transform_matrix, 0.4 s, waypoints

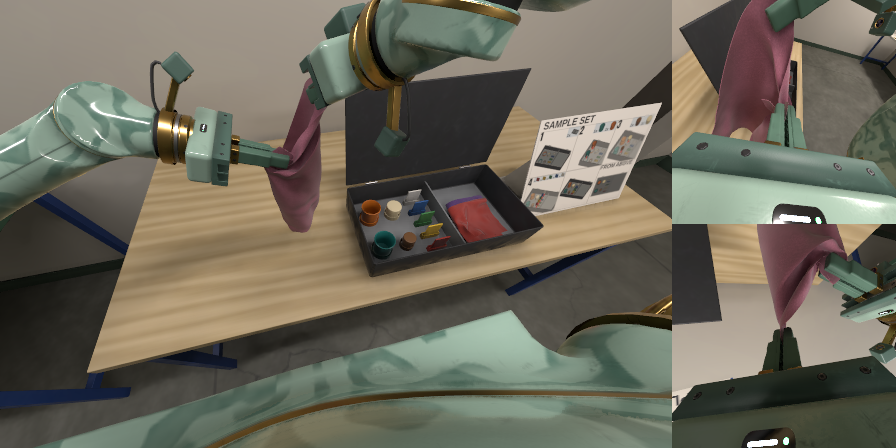R 456 -73 449, 74 36 -58, -44 90 -1, 2. L 427 -1 369, -1 -91 -40, -100 2 0, 2. Base. Head -14 55. Camera 122 -17 604, 56 -14 -82, -24 -97 0
right matrix: -0.514 -0.441 0.736 0.456 -0.258 0.898 0.358 -0.073 -0.818 -0.006 -0.575 0.449; gripper: 0.002
left matrix: -0.005 -1.000 -0.014 0.427 -0.404 0.015 -0.915 -0.001 0.915 0.002 -0.404 0.369; gripper: 0.002
base: 0.000 0.000 0.000
head: -0.242 0.961

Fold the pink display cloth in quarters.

right matrix: -0.514 -0.441 0.736 0.457 -0.259 0.897 0.357 -0.073 -0.818 -0.007 -0.575 0.449; gripper: 0.000
left matrix: -0.005 -1.000 -0.015 0.427 -0.413 0.016 -0.911 0.002 0.911 0.001 -0.413 0.370; gripper: 0.036
